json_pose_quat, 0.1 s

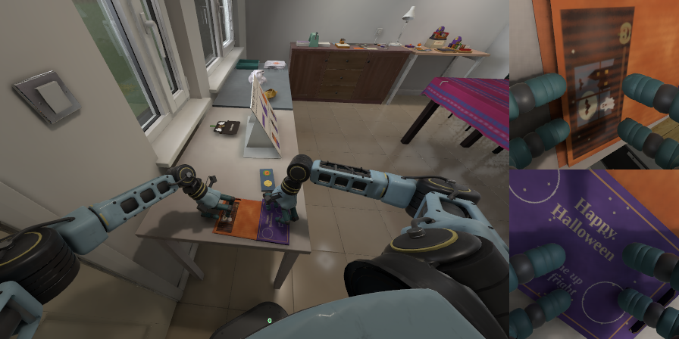R 378 -236 10, -4 31 -95, 99 12 0, 34, tips 19 -25 109, 19 25 109, -19 25 109, -19 -25 109. L 459 -75 10, -29 -44 -85, -48 -70 53, 33, tips 19 25 110, 19 -25 110, -19 -25 110, -19 25 110. Base. Head -25 46. Camera 126 -35 574, 63 -29 -72, -42 -91 0
{"right": {"position": [0.378, -0.236, 0.010], "rotation": [0.117, -0.654, -0.740, -0.103], "gripper": 0.034, "thumb": [0.019, -0.025, 0.109], "index": [0.019, 0.025, 0.109], "middle": [-0.019, 0.025, 0.109], "ring": [-0.019, -0.025, 0.109]}, "left": {"position": [0.459, -0.075, 0.010], "rotation": [0.266, 0.918, -0.283, -0.078], "gripper": 0.033, "thumb": [0.019, 0.025, 0.110], "index": [0.019, -0.025, 0.110], "middle": [-0.019, -0.025, 0.110], "ring": [-0.019, 0.025, 0.110]}, "base": [0.000, 0.000, 0.000], "head": [-0.435, 0.798]}

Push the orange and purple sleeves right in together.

{"right": {"position": [0.378, -0.236, 0.008], "rotation": [0.118, -0.655, -0.739, -0.103], "gripper": 0.033}, "left": {"position": [0.447, -0.095, 0.010], "middle": [-0.019, -0.025, 0.109]}, "head": [-0.434, 0.798]}
